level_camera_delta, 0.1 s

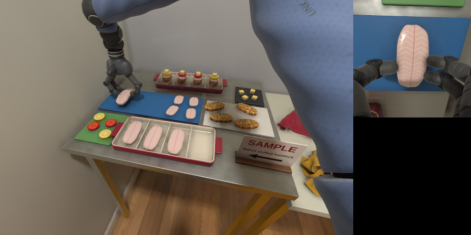R -239 427 646, -1 100 0, -97 -1 26, 45, tips 0 -35 159, 15 32 160, -15 32 160. Base. Head -2 41. Camera 475, 0 67 75, 100 0 0

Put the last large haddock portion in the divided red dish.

R544493464499500500485t500504498i500495499m500496498 B500500500
